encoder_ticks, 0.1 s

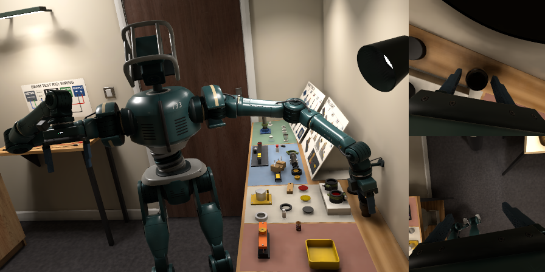R joints 102 73 -64 127 -79 110 -118, 355 -308 362, 28 -4 -96, -14 -99 0, 110. L joints 69 71 -89 55 -95 67 -113, 434 651 45, 2 17 -98, 99 -17 -1, 66. Torso joints 435. Base. Camera 1310 21 723, -94 10 -34, 15 98 -14
3203,2884,1319,3491,1146,3297,706,110,2831,2853,1040,2676,967,2810,765,66,435,0,0,2048

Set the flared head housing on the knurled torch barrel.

3203,2884,1319,3491,1146,3297,706,110,2830,2854,1041,2676,971,2809,763,66,435,0,0,2048
